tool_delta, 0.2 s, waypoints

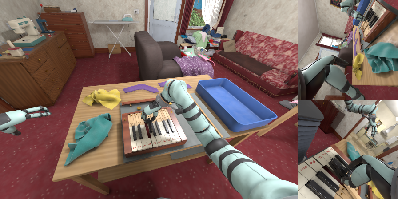R 16 433 306, -4 100 -3, -98 -5 -20, 7, tips 12 28 104, 18 49 105, 5 48 105. L -397 334 218, -20 87 46, -64 24 -73, 81, tips 13 10 103, 18 -89 104, 3 -90 105. Base. Head -12 33. Camera 547, 3 69 73, 100 -4 0

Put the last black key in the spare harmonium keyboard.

R499508507499500495493t500506496i501496499m500497498 L500500500500500500500t500500500i500500500m500500500 B500500500 E501500
